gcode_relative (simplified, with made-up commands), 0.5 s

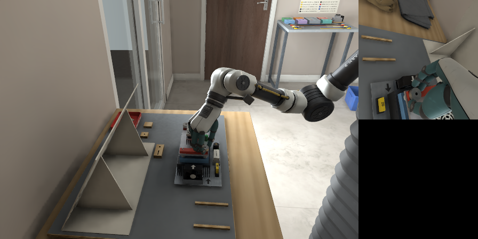R 515 -266 952, 0 -1 -100, 84 54 -1, 24, tips 14 27 124, 23 66 125, 6 66 125, -10 40 63, -22 40 56. Base. Camera 728 378 1466, -17 -84 -52, -98 21 -2

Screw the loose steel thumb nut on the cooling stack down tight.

G91 G1 X0.6 Y0.2 Z0.2 A0.3 B-0.3 C30.7 S24.2
M100 (ring) 0.0 -0.4 1.6
M100 (little) -0.4 -0.1 2.7
